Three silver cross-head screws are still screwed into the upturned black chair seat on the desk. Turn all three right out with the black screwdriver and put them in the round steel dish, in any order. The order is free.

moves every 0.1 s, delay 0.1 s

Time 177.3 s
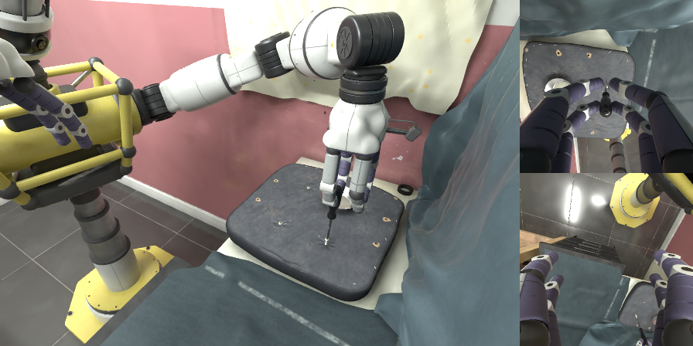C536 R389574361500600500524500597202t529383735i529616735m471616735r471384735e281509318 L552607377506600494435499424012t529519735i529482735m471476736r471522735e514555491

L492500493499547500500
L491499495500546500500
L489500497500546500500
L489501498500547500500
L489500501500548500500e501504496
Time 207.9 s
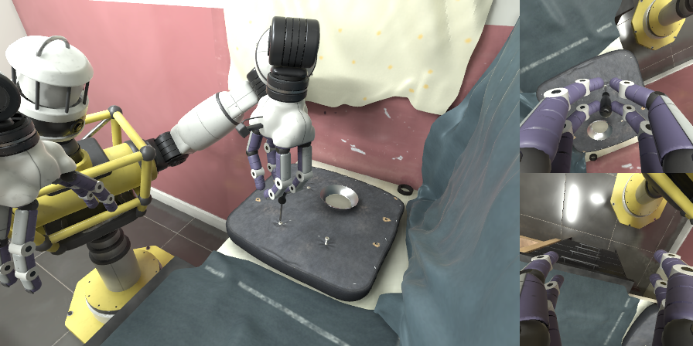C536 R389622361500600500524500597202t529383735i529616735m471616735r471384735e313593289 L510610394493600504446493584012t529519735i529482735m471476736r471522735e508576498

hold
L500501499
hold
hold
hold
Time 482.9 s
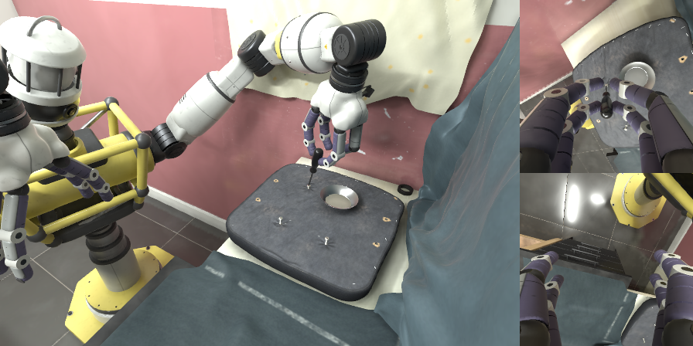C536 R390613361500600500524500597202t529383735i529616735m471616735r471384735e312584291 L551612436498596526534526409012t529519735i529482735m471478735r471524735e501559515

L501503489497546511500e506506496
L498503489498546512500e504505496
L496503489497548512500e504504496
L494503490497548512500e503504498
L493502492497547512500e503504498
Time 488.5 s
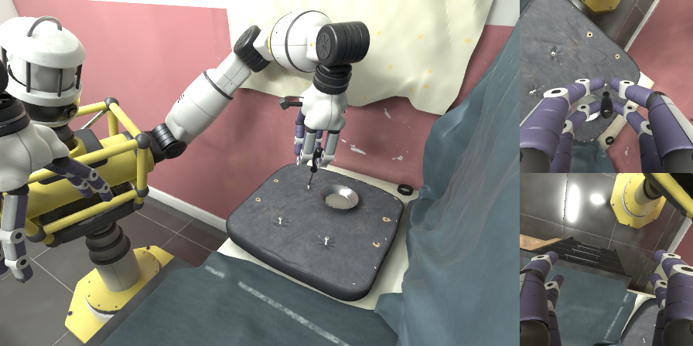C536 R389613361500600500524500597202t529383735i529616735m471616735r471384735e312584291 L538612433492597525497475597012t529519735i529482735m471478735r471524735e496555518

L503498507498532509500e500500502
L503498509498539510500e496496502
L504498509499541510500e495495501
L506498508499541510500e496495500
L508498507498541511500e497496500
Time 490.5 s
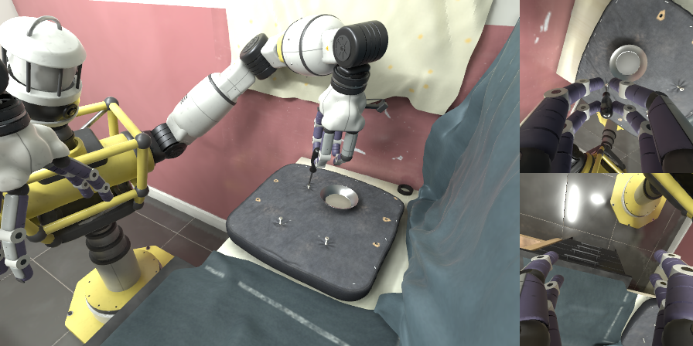C536 R389613361500600500524500597202t529383735i529616735m471616735r471384735e312584291 L552612433498597525488524404012t529519735i529482735m471478735r471524735e502561514

L494502490498547512500e502503497
L493502492498546512500e503503497
L491502493497547512500e502502500
L490501495497547513500e501501500
L489500497498546512500e500500500
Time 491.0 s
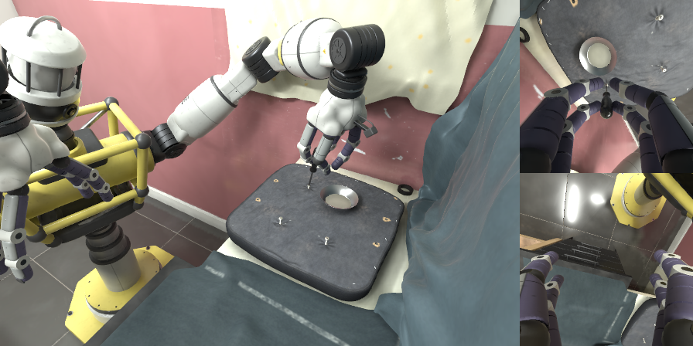C536 R390613361500600500524500597202t529383735i529616735m471616735r471384735e311584291 L548614428497597522413508452012t529519735i529482735m471478735r471524735e503562513

L489500498498547512500e498498502
L488499501498547512500e497496503
L489499503497547513500e496495504
L490499504498543512500e495495504
L492499505498537510500e496496503
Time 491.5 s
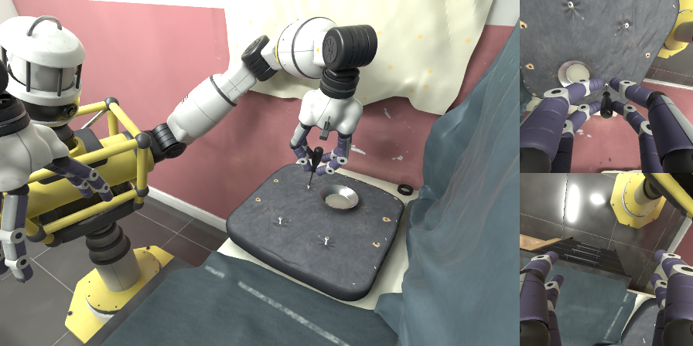C536 R389613361500600500524500597202t529383735i529616735m471616735r471384735e311584291 L542613427494597522409486538012t529519735i529482735m471478735r471524735e502561514

L495501504499523506500e498498503
L501503501500500500500e502502501
L505505498502477494500e503503498
L509506496502460490500e499498495
L512506496502450488500e492491495
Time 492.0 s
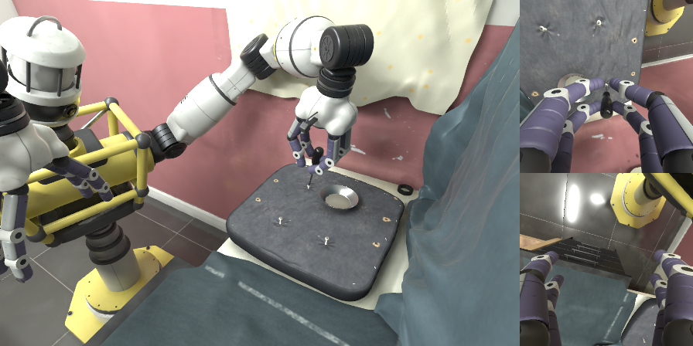C536 R389613361500600500524500597202t529383735i529616735m471616735r471384735e312584291 L541613428494597523416483551012t529519735i529482735m471478735r471524735e501560514

L513505498502446487500e489488495
L514505501502446486500e489487497
L513504503502450486500e489488500
L512503505502451486500e489489501
L511503507501452486500e494494504
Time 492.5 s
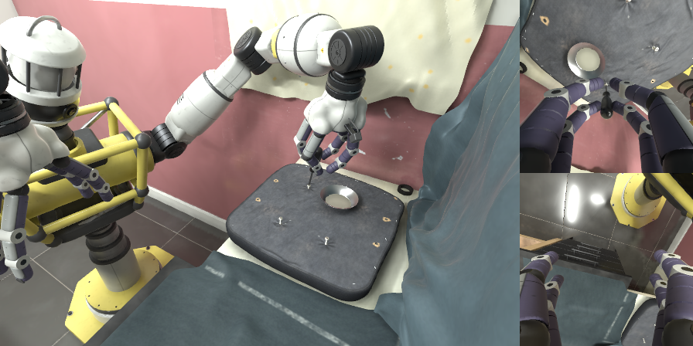C536 R389613361500600500524500597202t529383735i529616735m471616735r471384735e312584291 L547614428496597523409506458012t529519735i529482735m471478735r471524735e495553510

L510502509501452486500e498498507
L508502511502452487500e501501509
L506501512502453487500e502502509
L505501512502453487500e502502509
L502501512502454487500e501501510
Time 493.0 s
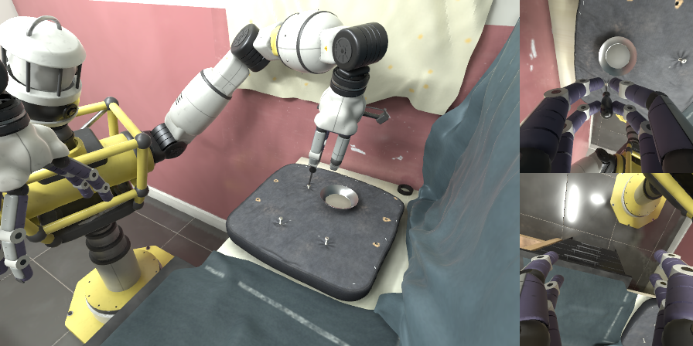C536 R389613361500600500524500597202t529383735i529616735m471616735r471384735e312584291 L551613432498597524479523405012t529519735i529482735m471478735r471524735e494553512

L500501512503454487500e501501509
L498501512503454487500e501501508
L496501511503453488500e500500508
L494501510503454488500e500500507
L492502508503454488500m500548475e500500506
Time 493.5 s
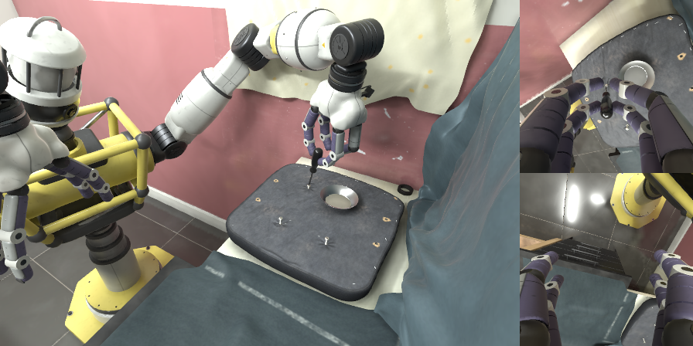C536 R389613361500600500524500597202t529383735i529616735m471616735r471384735e312584291 L550611438497596526563522426012t529519735i529482735m471478735r471524735e494552517

L491502506503456489500e500500505
L491502505504455489500e500500503
L491503503504456489500e500500502
L490503501503456489500e500500502
L490504500503456489500e500500501
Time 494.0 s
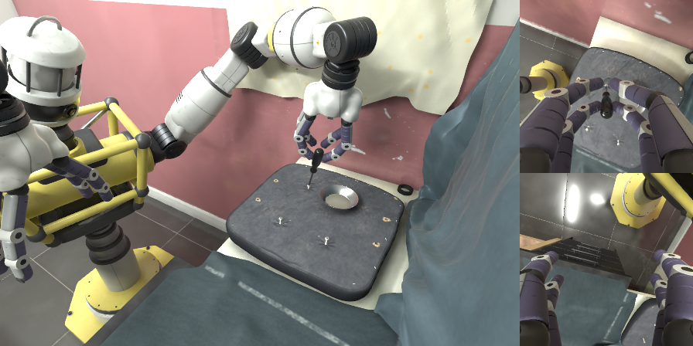C536 R389613361500600500524500597202t529383735i529616735m471616735r471384735e312584291 L545610440496596528600505499012t529519735i529482735m471478735r471524735e493552519

L490504499503456490500e500500500
L490504496503454490500e500500498
L492505495503454489500e500500497
L493505494503456490500e501500497
L494506492503455490500e501501495
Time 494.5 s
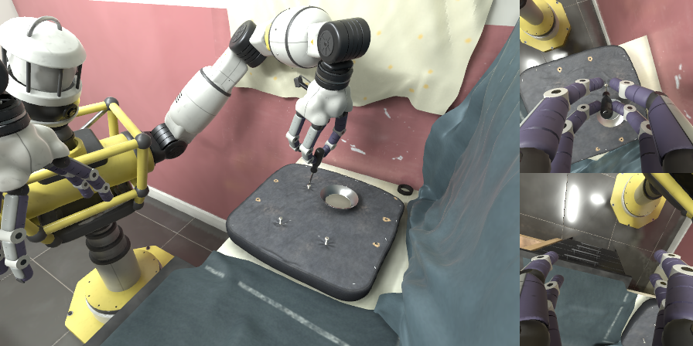C536 R389613361500600500524500597202t529383735i529616735m471616735r471384735e312584291 L540610439494596527573486567012t529519735i529482735m471478735r471524735e492551519

L496506491503456490500e502501494
L498506491502461491500e508507497
L499506493502467493500e515515500
L500505496501479496500e515515501
Le509509501
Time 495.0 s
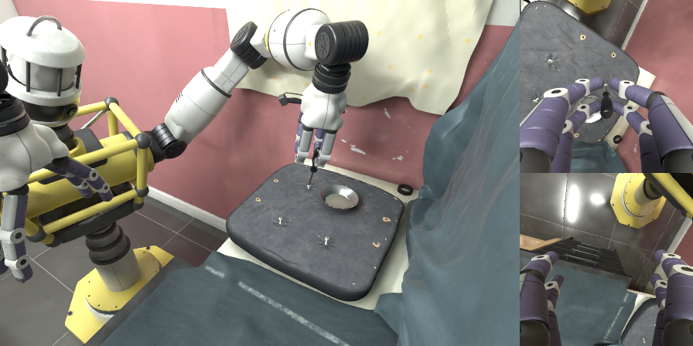C536 R389613361500600500524500597202t529383735i529616735m471616735r471384735e312584291 L537611434493596525504475597012t529519735i529482735m471478735r471524735e494553517

hold
L501504501500499501500
hold
hold
hold
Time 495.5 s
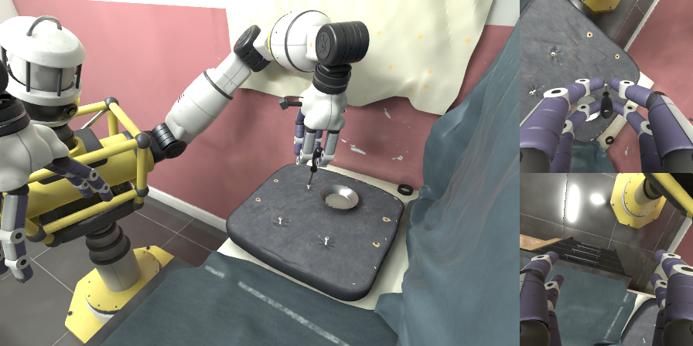C536 R389613361500600500524500597202t529383735i529616735m471616735r471384735e311583291 L537611433492597525497475597012t529519735i529482735m471478735r471524735e496554517

hold
hold
L501501503500510503500
L502498506499523506500e504505502
L503498508498533509500e500501503
L503498509498538511500e496496502
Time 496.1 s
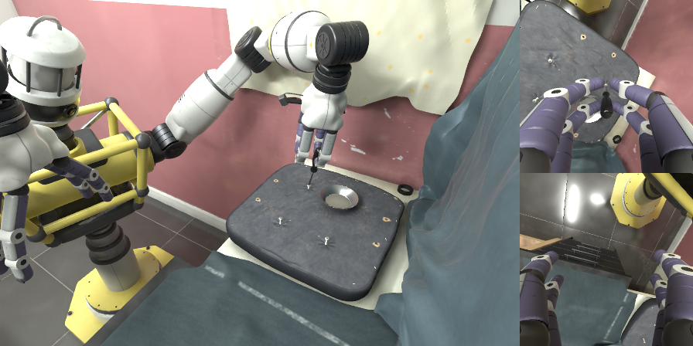C536 R390613361500600500524500597202t529383735i529616735m471616735r471384735e312584291 L538611435493596526515476596012t529519735i529482735m471478735r471524735e497555518

L504498509498541511500e495494502
L506498508498542510500e496495500
L508499507499542510500e497497500
L509499505499543510500e498498498
L510499504498544511500e499498498
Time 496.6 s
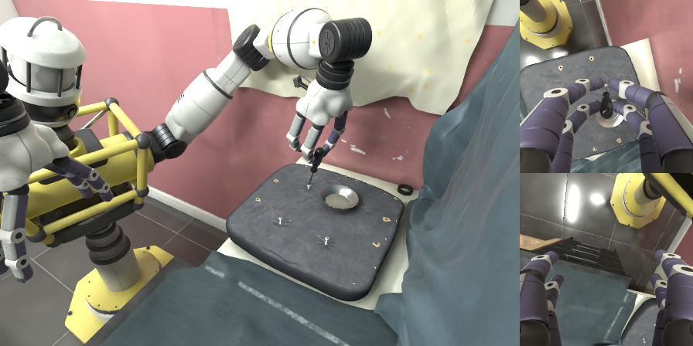C536 R389613361500600500524500597202t529383735i529616735m471616735r471384735e312584291 L541610439493596528586492551012t529519735i529482735m471478735r471524735e495554519

L510500502498543510500e500500498
L510501500498543510500e501501498
L510501499498543510500e502502497
L510501497498543510500e503503497
L510501496498544510500e505504496
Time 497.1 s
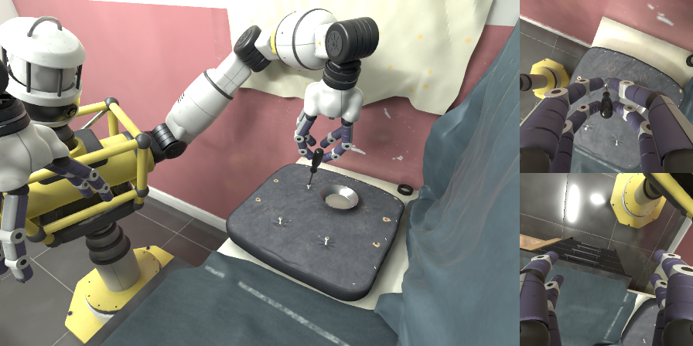C536 R389613361500600500524500597202t529383735i529616735m471616735r471384735e312584291 L546610440495596528597511478012t529519735i529482735m471478735r471524735e496555518

L509502494498545511500e505505496
L508503492498545511500e506507496
L506503491497545511500e506507496
L504503490497546511500m500548474e505506496
L503503490497546511500e506506496
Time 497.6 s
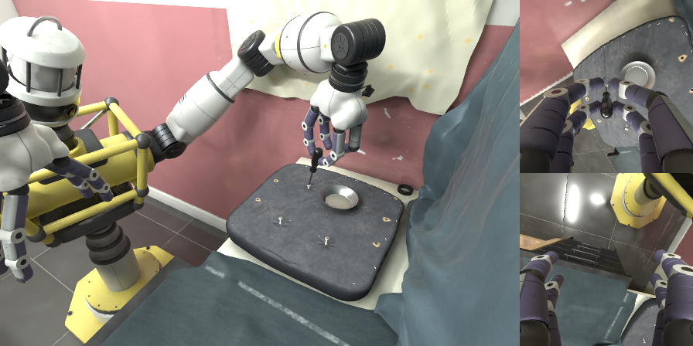C536 R390613361500600500524500597202t529383735i529616735m471616735r471384735e312584291 L551611436498596527541525413012t529519735i529482735m471478735r471524735e500558515

L501503489498547511500e506506496
L498504489498546511500e505505496
L496503489497546512500e504505497
L494502490497548513500e503504498
L493502491497548512500e503503498
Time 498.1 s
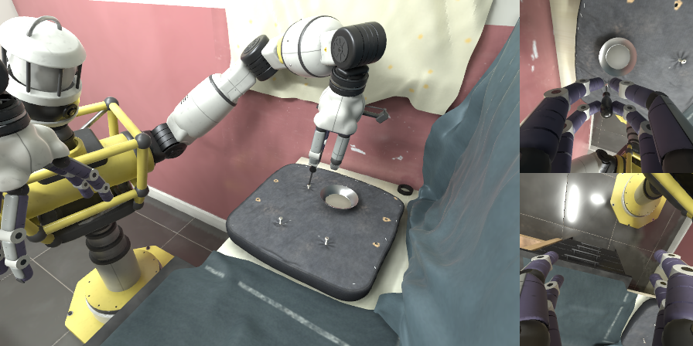C536 R389613361500600500524500597202t529383735i529616735m471616735r471384735e312584291 L551613430498597523444518419012t529519735i529482735m471478735r471524735e503562513

L491501493498546512500e501502499
L489501495498547512500e501501500
L489500497498547512500e499499501
L488500499497548513500e498498502
L489499500497547513500e497497503
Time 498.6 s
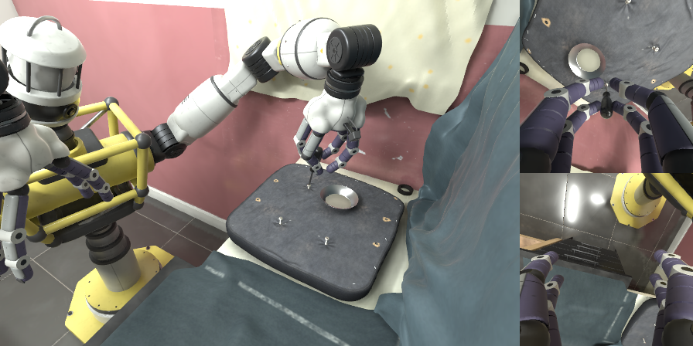C536 R389613361500600500524500597202t529383735i529616735m471616735r471384735e312584291 L545613427496597522400497494012t529519735i529482735m471478735r471524735e503562513

L489499503498547513500e496496503
L490499504498544511500e496495504
L492499505498538510500e496495504
L495500504499523506500e498498503
L500503501501499500500e502502500
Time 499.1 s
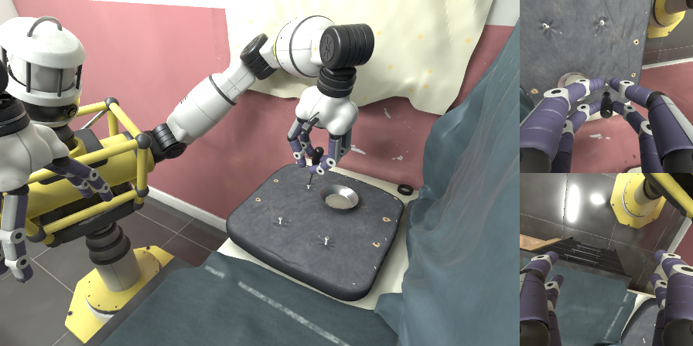C536 R389613361500600500524500597202t529383735i529616735m471616735r471384735e312584291 L540613428493597522426480564012t529519735i529482735m471478735r471524735e501560515

L505505498502477494500e503503498
L509506496502459490500e498497496
L512506496502449488500e492491495
L514506497502446487500e489488495
L514505500502447486500e489488497
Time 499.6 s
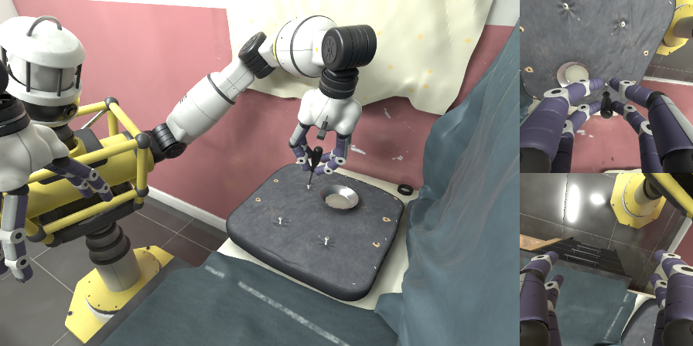C536 R389613361500600500524500597202t529383735i529616735m471616735r471384735e312584291 L543613427494597522404489524012t529519735i529482735m471478735r471524735e500558513

L513504503502448486500e488488500
L512503506502450486500e488489501
L511503508501452486500e493493505
L510502509501452486500e499499508
L508502511502452487500e502502509
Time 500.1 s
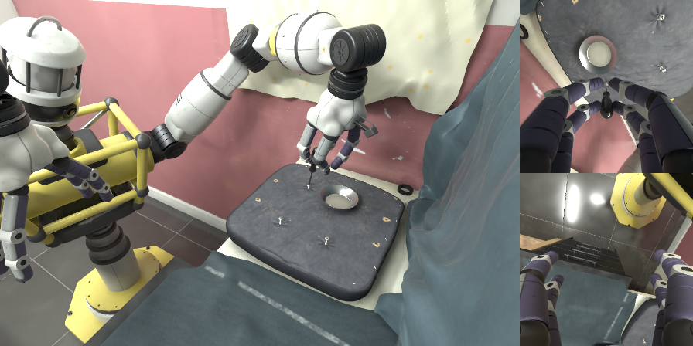C536 R389613361500600500524500597202t529383735i529616735m471616735r471384735e312584291 L549613429497597524431515429012t529519735i529482735m471478735r471524735e494552510

L506501511502453487500e502502509
L504501511502455487500e501501510
L502501512502455487500e501501510
L500501512503453487500e501501510
L498501512503454488500e501501509
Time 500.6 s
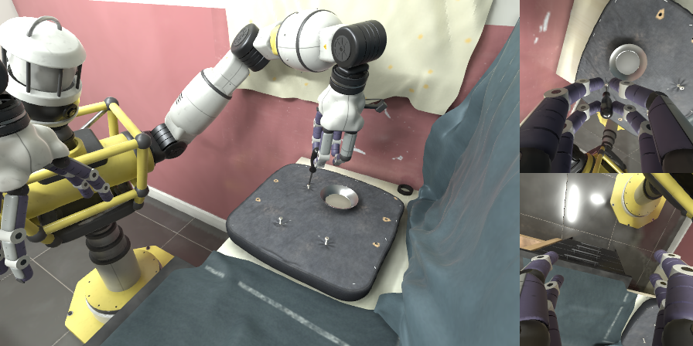C536 R389613361500600500524500597202t529383735i529616735m471616735r471384735e312584291 L551612434498597525505525403012t529519735i529482735m471478735r471524735e494553513

L496501511503455488500e500500508
L494501510503455488500e500501508
L493502508503455488500e499500507
L492502507503455489500e499500505
L490502505503455489500e500500504
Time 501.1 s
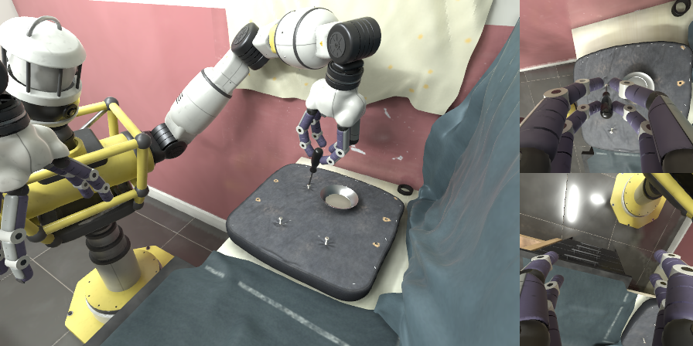C536 R389613361500600500524500597202t529383735i529616735m471616735r471384735e311584291 L549610439498596527581518444012t529519735i529482735m471478735r471524735e494552517

L490503503503456489500e500500503
L490503502504455489500e499499502
L490504500503456489500e500500500
L490504498503456490500e500500500
L491505496503456490500e500500498
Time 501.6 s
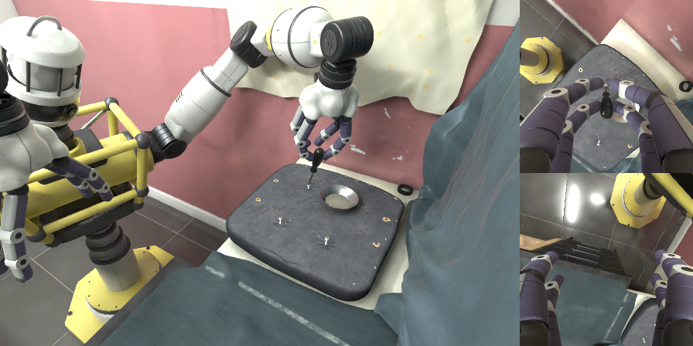C536 R389613361500600500524500597202t529383735i529616735m471616735r471384735e311584291 L543610440495596528597498524012t529519735i529482735m471478735r471524735e493551519

L492505495503456490500e500500497
L493505494503455490500e501501497
L495506492503455490500e501501496
L496506491503456490500e502501495
L497506491502460491500e507507497
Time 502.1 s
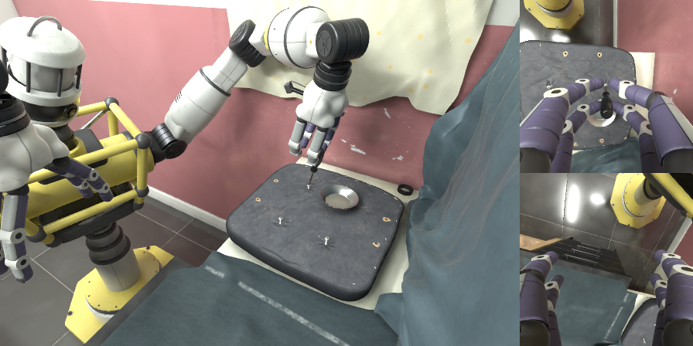C536 R389613361500600500524500597202t529383735i529616735m471616735r471384735e312583291 L538611436493596526538478590012t529519735i529482735m471478735r471524735e492550518

L499506493502467493500e515515500
L500505496501480496500e515515501
L501505499500492499500
hold
L501504501
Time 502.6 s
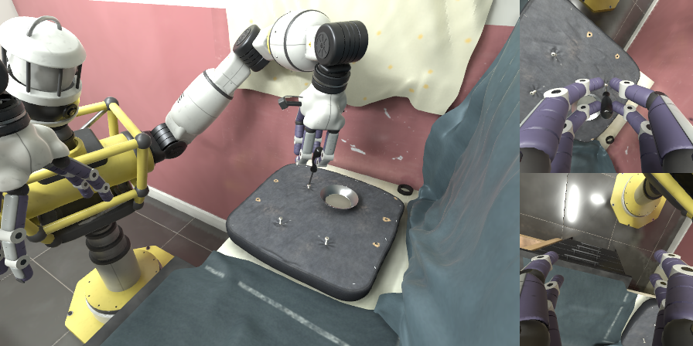C536 R389613361500600500524500597202t529383735i529616735m471616735r471384735e312584291 L537611433493597525497475597012t529519735i529482735m471478735r471524735e496554518

hold
hold
hold
hold
L501504501500501501500
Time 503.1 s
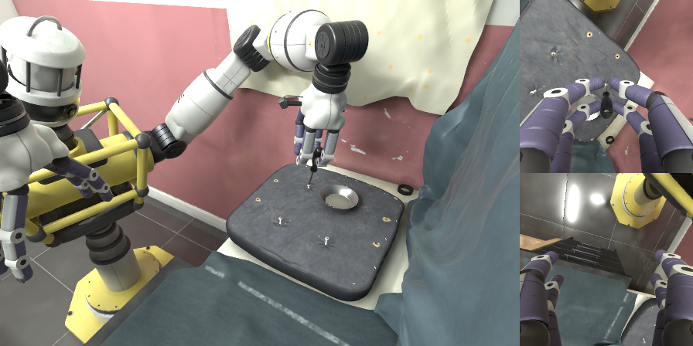C536 R389613361500600500524500597202t529383735i529616735m471616735r471384735e312584291 L537611433493597525497475597012t529519735i529482735m471478735r471524735e496554518

L501501503500510504500
L501498505499522506500e504504501
L503498507499532509500e500500502
L503497509499539510500e496496502
L505498509498542511500e495495502
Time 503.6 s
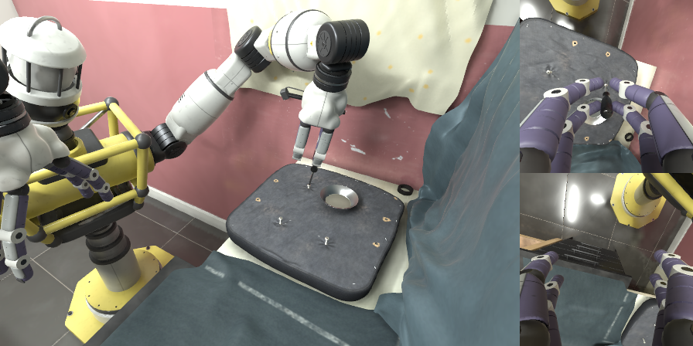C536 R389613361500600500524500597202t529383735i529616735m471616735r471384735e311583291 L538610436492596526544479587012t529519735i529482735m471478735r471524735e496555519

L506498508498541511500e496496501
L507498507498542510500e496495500
L508499506498542510500e497497499
L509499504499543510500e499499498
L511500502499544510500e501500497
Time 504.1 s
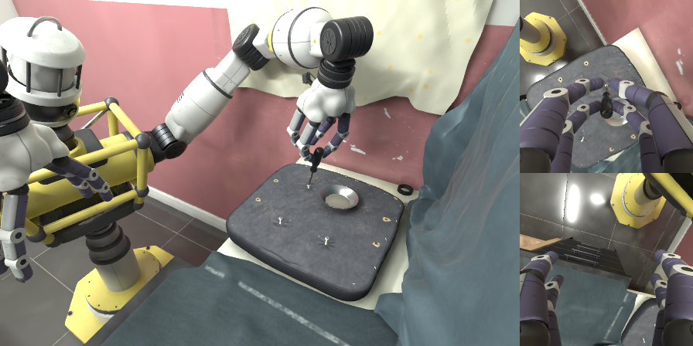C536 R389613361500600500524500597202t529383735i529616735m471616735r471384735e312584291 L542609440493596528593496536012t529519735i529482735m471478735r471524735e495554520

L511500500498543510500e501501497
L511501499498543510500e502502498
L511502497498544510500e504504497
L510501495498545511500e504504495
L508502494498546511500e505505496
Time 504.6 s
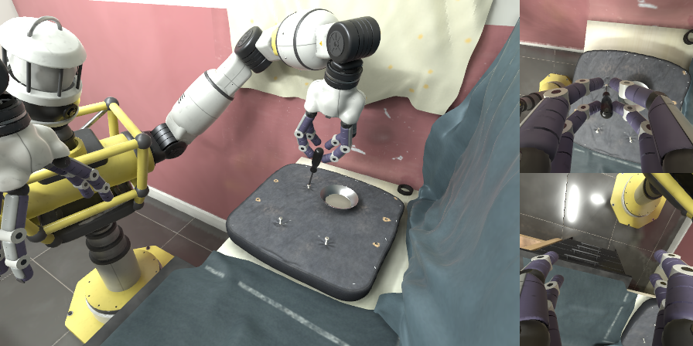C536 R389613361500600500524500597202t529383735i529616735m471616735r471384735e312584291 L548610440496596528587517454012t529519735i529482735m471478735r471524735e497555518

L508503492498545510500e506506497
L506503491497545510500e506506496
L504503490498545511500e505506496
L503504490498546512500e506507495
L501503489497548512500e506506496
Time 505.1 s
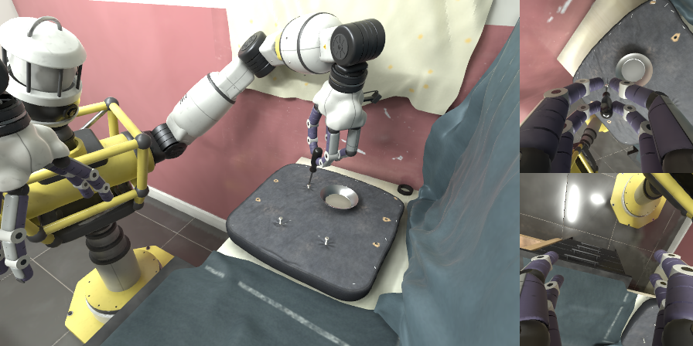C536 R390613361500600500524500597202t529383735i529616735m471616735r471384735e312584291 L552611435499597526516526405012t529519735i529482735m471478735r471524735e500559515

L498503489497547512500e505506497
L496502490498546511500e504505497
L494502490498546512500e503504497
L493502491498547512500e503503498
L492502493498546512500e501502500
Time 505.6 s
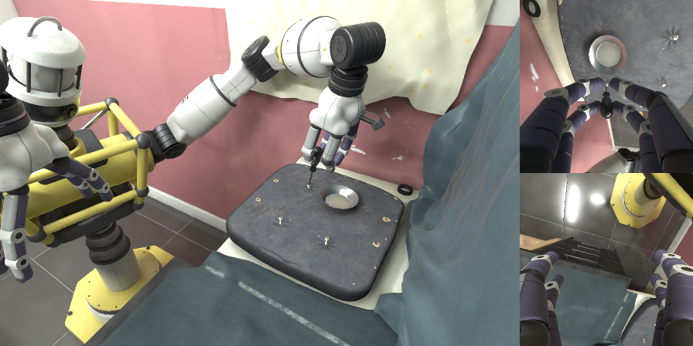C536 R389613361500600500524500597202t529383735i529616735m471616735r471384735e312584291 L550613429498597523430515430012t529519735i529482735m471478735r471524735e503562513

L490501495497546512500e500500501
L489501497497547513500e499500502
L488499499498547512500e498498502
L488499501498548512500e498497503
L488498503498547512500e496495504
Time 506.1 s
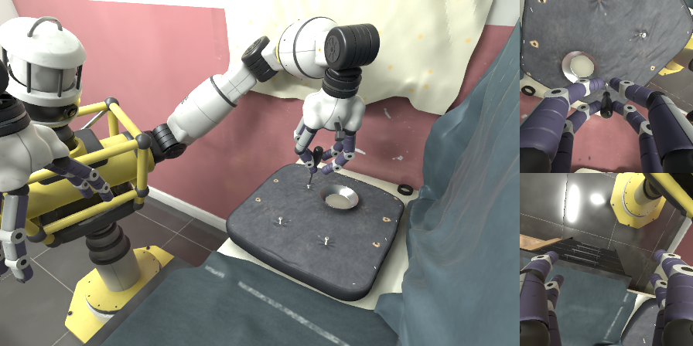C536 R390613361500600500524500597202t529383735i529616735m471616735r471384735e312584291 L544613427495598522401492513012t529519735i529482735m471478735r471524735e503562513

L490499504498543512500e496495503
L493500504499537510500e496496503
L496500504499522506500e498497502
L500503501500500500500e501501501
L505505498501477495500e503503498
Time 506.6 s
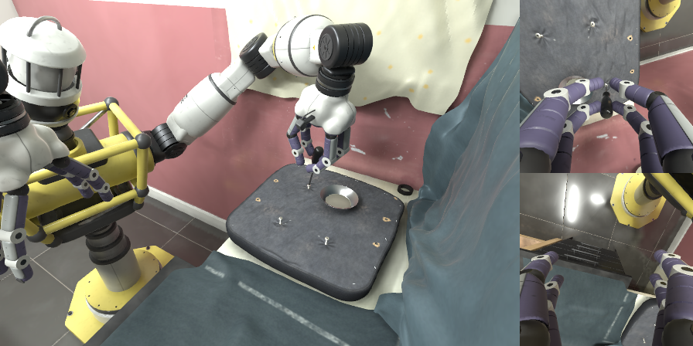C536 R389613361500600500524500597202t529383735i529616735m471616735r471384735e312584291 L539612429493597522430480568012t529519735i529482735m471478735r471524735e501560515

L509506495502460490500
L512506496503451488500
L512505498502447487500e489488496
L514504501501447486500e487485498
L513503503501449486500e487487500
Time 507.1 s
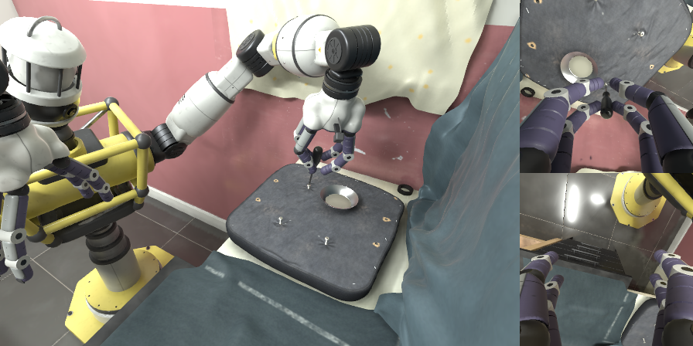C536 R389613361500600500524500597202t529383735i529616735m471616735r471384735e312584291 L545613427495597523401499485012t529519735i529482735m471478735r471524735e497555511

L512503505501451486500e489488500
L510503507502452487500e494494503
L509502509502452487500e499499506
L509501511502452486500e501501509
L506501511502454487500e502502510
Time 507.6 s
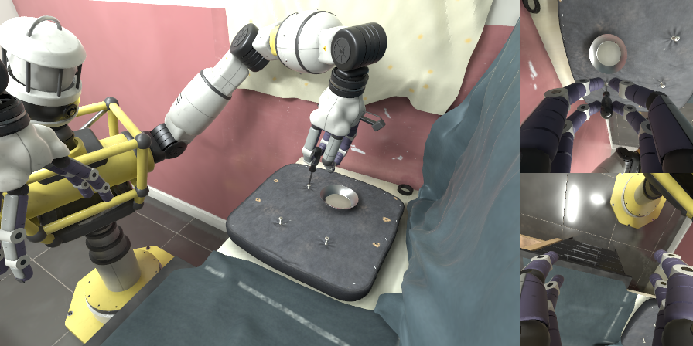C536 R389613361500600500524500597202t529383735i529616735m471616735r471384735e312584291 L551613431498597524454520414012t529519735i529482735m471478735r471524735e494552511

L504501512502454487500e501502510
L502501512502454487500e501501510
L500501512502454487500e501501510
L498501512503455488500e500501509
L496501511503453488500e500501508
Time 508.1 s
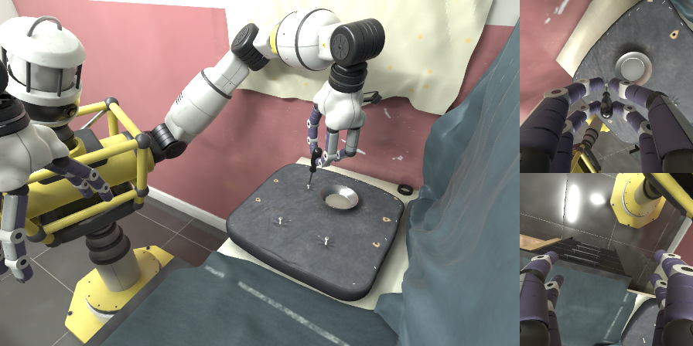C536 R389613361500600500524500597202t529383735i529616735m471616735r471384735e312584291 L551611436499597526532525409012t529519735i529482735m471478735r471524735e494552514

L494501509503454488500e500500507
L492501509503454488500e500500507
L491502507503456489500e499500506
L491502505503456489500e499500504
L490503503503455489500m500548475e500500502
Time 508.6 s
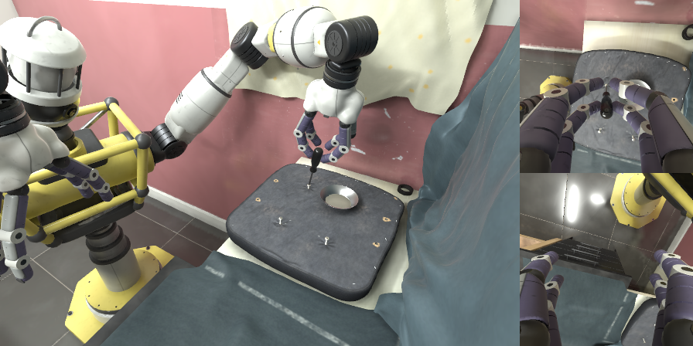C536 R389613361500600500524500597202t529383735i529616735m471616735r471384735e312584291 L547610440497596527593513466012t529519735i529482735m471478735r471524735e494552518

L490503502503455489500e500499502
L490503500503455489500e500499500
L490504498503455490500e500500499
L490504496503456490500e501500498
L492505495503456490500e501500497
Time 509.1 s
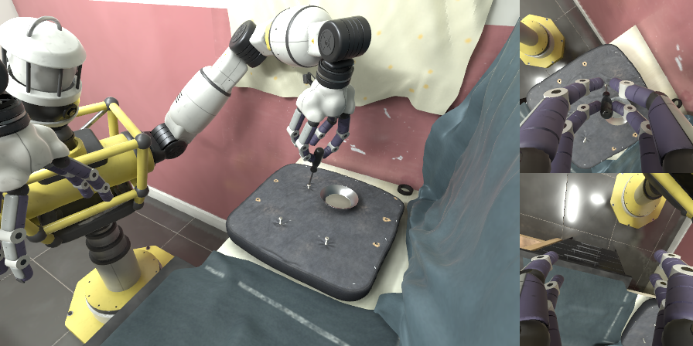C536 R389613361500600500524500597202t529383735i529616735m471616735r471384735e312584291 L541610440494596527588492547012t529519735i529482735m471478735r471524735e492551520

L493505493503455489500e500500496
L494506492503455490500e501501495
L495506491502456490500e502501495
L498506492502461491500e507507497
L499506493502467493500e515515499
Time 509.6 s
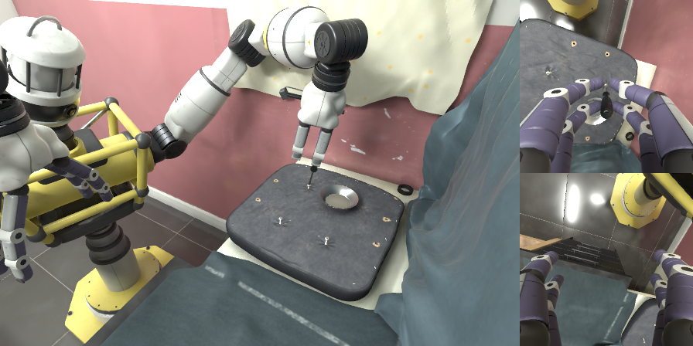C536 R389613361500600500524500597202t529383735i529616735m471616735r471384735e312584291 L537611435493596525516476596012t529519735i529482735m471478735r471524735e492551518

L501505496501479496500e515515501
Le509509501
L500504501
hold
hold
